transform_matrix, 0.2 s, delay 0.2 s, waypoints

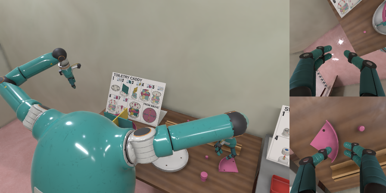R 446 -521 817, 0 2 -100, 47 88 2, 30, tips 0 -24 145, 12 23 147, -12 23 146. L 438 401 1097, 32 12 -94, -64 -71 -31, 30, tips 0 24 146, 12 -23 147, -12 -23 147. Base. Camera -477 -457 1753, 77 33 -55, 37 -93 -3
right matrix: -0.883 0.469 0.004 0.446 0.469 0.883 0.016 -0.521 0.004 0.016 -1.000 0.817; gripper: 0.030; thumb: 0.000 -0.024 0.145; index: 0.012 0.023 0.147; middle: -0.012 0.023 0.146
left matrix: 0.699 -0.639 0.321 0.438 -0.698 -0.706 0.116 0.401 0.153 -0.305 -0.940 1.097; gripper: 0.030; thumb: 0.000 0.024 0.146; index: 0.012 -0.023 0.147; middle: -0.012 -0.023 0.147
base: 0.000 0.000 0.000

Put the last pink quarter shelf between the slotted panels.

right matrix: -0.879 0.476 0.010 0.447 0.476 0.879 0.016 -0.521 -0.001 0.019 -1.000 0.797; gripper: 0.029; thumb: 0.000 -0.022 0.145; index: 0.012 0.021 0.147; middle: -0.012 0.022 0.146
left matrix: 0.700 -0.638 0.320 0.438 -0.696 -0.709 0.110 0.402 0.156 -0.300 -0.941 1.097; thumb: 0.000 0.024 0.145
